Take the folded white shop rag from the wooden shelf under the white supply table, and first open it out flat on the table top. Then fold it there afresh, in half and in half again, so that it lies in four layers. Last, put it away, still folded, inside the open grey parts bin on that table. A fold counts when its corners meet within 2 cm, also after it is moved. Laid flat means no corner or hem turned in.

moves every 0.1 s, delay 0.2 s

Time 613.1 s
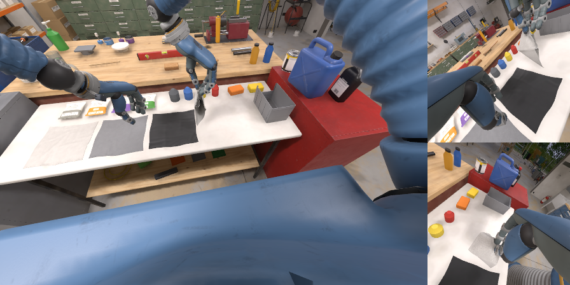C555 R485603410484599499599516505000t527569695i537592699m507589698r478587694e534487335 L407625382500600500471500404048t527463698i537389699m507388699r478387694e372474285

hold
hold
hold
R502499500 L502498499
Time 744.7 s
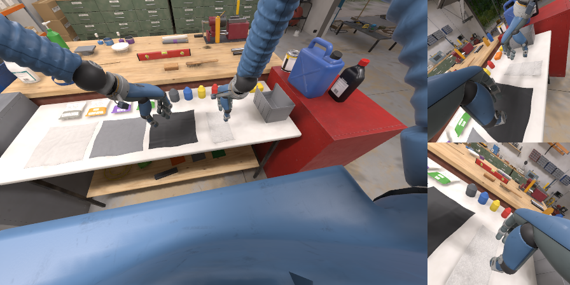C555 R518642405500600500481500598062t526531698i537619700m507619700r478619694e546476333 L437627377500600501444500417043t527459698i537391700m507391700r478390694e377477293

R487529496501499500500
R483537495501498500500
R484538495
R489533496
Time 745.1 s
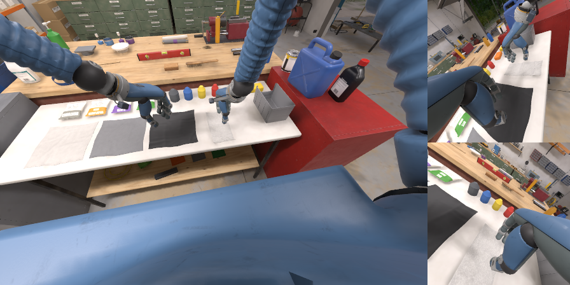C555 R515648405500600501480499598062t526531698i537619700m507619700r478619694e544479335 L437627377500600501444501417043t527459698i537391700m507391699r478390694e377477293

R495524497
R499516498 L501498498
R501509499
hold
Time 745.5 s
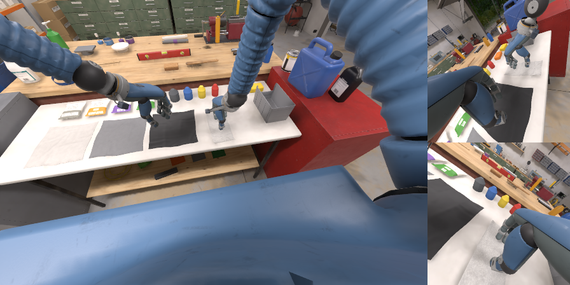C555 R511659403500600501479499598062t526531698i537619700m507619700r478619694e539489339 L437627377500600501444501417043t527459698i537391700m507391700r478390694e378477292

R501500499
hold
hold
R501502499
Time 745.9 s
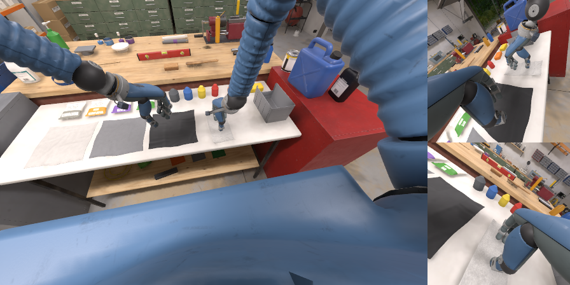C555 R511661403500600501479499598062t526531698i537619700m507619700r478619694e539492340 L437627377500600501444501417043t527459698i537391700m507391700r478390694e377477292

R501505500
R501506500
hold
hold
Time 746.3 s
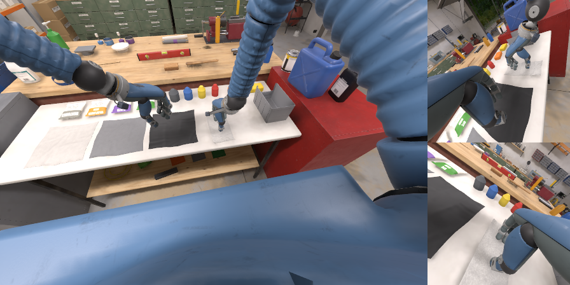C555 R511662403500600501479499598062t526531698i537619700m507619700r478619694e539492341 L437627377500600501444500417043t527459698i537391700m507391700r478390694e377477292

Rt501501500
hold
hold
R501500499m500501500
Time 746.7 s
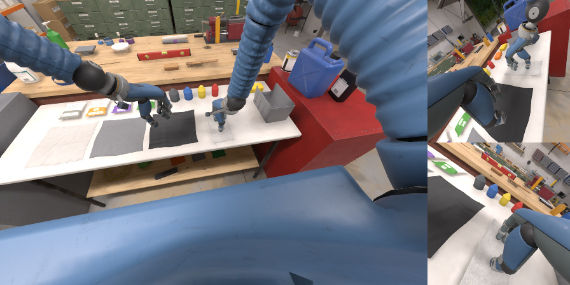C555 R511663404500600501479499598062t526530698i537619700m507619700r478619694e539493341 L437627377500600501444500417043t527459698i537391700m507391700r478390694e377477293

Rt501503501i500498500m500498500r500498500
Rt501504500i500497500r500493500
Rt501509499i500494499m500497499
Rt501512498i500493499m500496499r500494500
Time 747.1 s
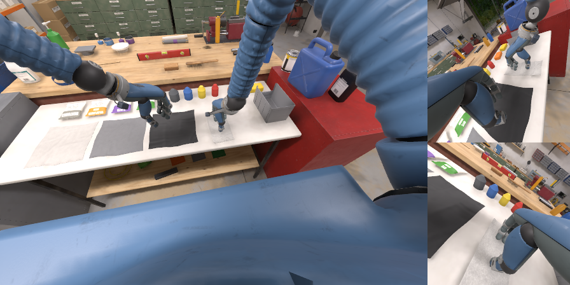C555 R511663404500600501479499598061t526531698i537618700m507618700r478618694e539493341 L437627377500600501444500417043t527459698i537391700m507391700r478390694e377477293

Ri500494499m500496499
R501500499t500508499i500495500m500496500r500498500
Rt500504500m500497500r500497500
Rt500500501r500497500
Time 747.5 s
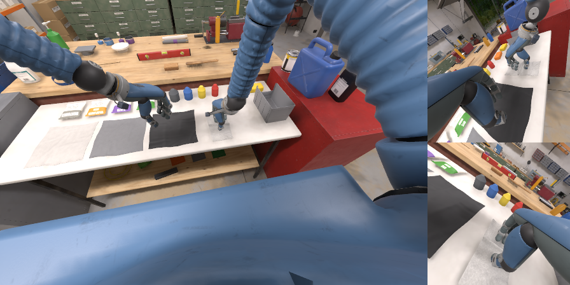C555 R511663404500600501479499598044t527542697i537611699m507613699r478611694e539493341 L437627377500600501444500417043t527459698i537391700m507391700r478390694e377477293

Rm500498500r500496500
Rr500497500
Rt500497500i500501500r500499500
Rt499496501i500502501m500502501r500503500
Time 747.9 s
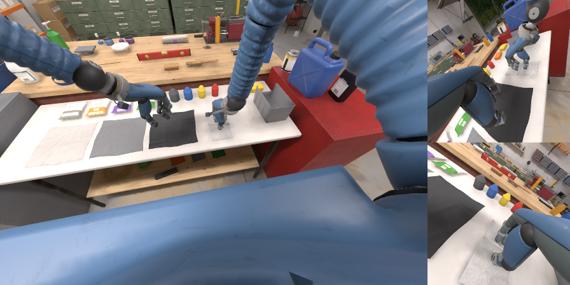C555 R511663404500600501479499598039t527544697i537608699m507611699r478607694e539494341 L437627377500600501444500417043t527459698i537391700m507391700r478390694e377477293

Rt499495501i500501501m500499501
Rt500499500m500501500r500499500
Rt500504499i500497499m500498499r500496500
Rt501506499i500497499
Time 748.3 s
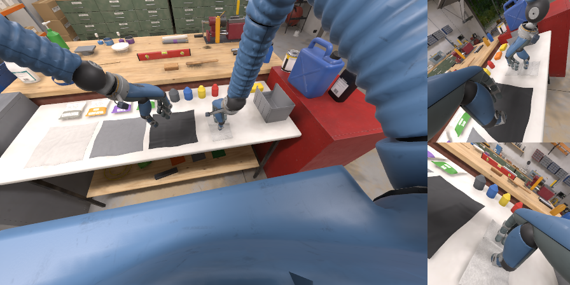C555 R511663404500600501479499598042t526542697i537609700m507611700r478609694e539493341 L437627377500600501444500417043t527459698i537391700m507391700r478390694e377477293

Rt501510499i500495499m500497500
Rt501514497i500493498m500496499
R501500499t501518496i500490498m500494499r500499500
Rt501515496i500490498m500494499r500498500
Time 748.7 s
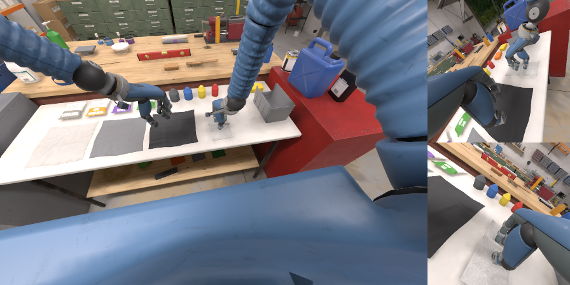C555 R511663404500600501479499598032t527549696i537605699m507608699r478605694e539494341 L437627377500600501444500417043t527459698i537391700m507391700r478390694e377477293

Rt501510497m500495499r500497500
Rt500506498i500494499m500496499r500496500
Rt500505499m500496499r500496500
Ri500496500m500497500r500497500
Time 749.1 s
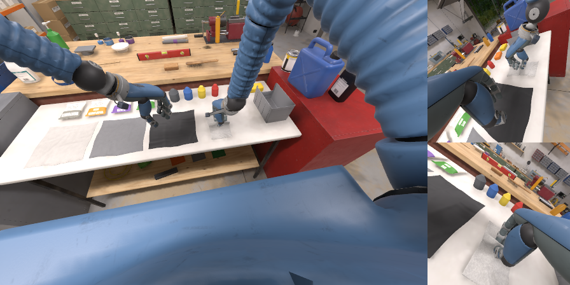C555 R511663404500600501479499598006t529566692i537594697m507601697r478603694e539494341 L437627377500600501444500417043t527459698i537391700m507391699r478390694e377477292

R501499499t500504499i500496499m500497500r500497500
Rt500505499i500495499m500497500r500497500
Rt500506499i500494499r500497500
Rm500498500
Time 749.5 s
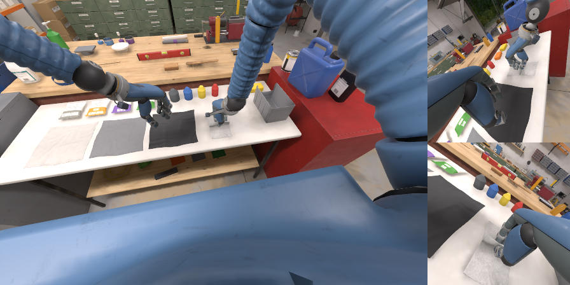C555 R511663404500600501479499598002t528567692i537593697m507597697r478599694e539494341 L437627377500600501444500417043t527459698i537391700m507391700r478390694e377477292

Rt501507498i500493498m500498500r500498500
Rt501508497i500492497m500497500r500497500
Rt501509497
Rm500498500
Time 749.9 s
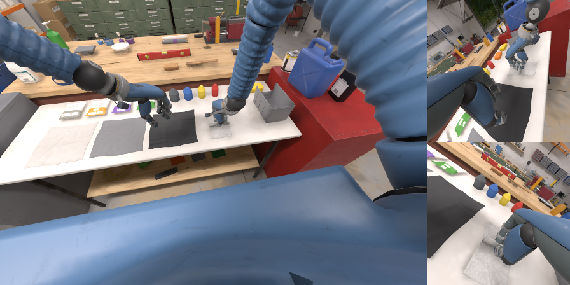C555 R511663404500600501479499598000t528568693i537593698m507595697r478596694e539494341 L437627377500600501444500417043t527459698i537391700m507391700r478390694e377477292

Rr500499500
Rt500509497i499491497m500499500
Rr500499500
hold
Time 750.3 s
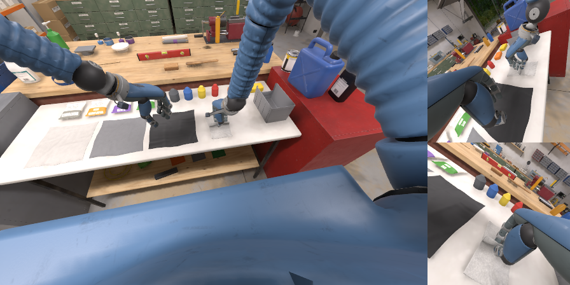C555 R511663404500600501479499598000t528568693i537593698m507592697r478593694e539494342 L437627377500600501444500417043t527459698i537391700m507391700r478390694e377477293

Rm500499500
hold
hold
Rt501509497i500490497
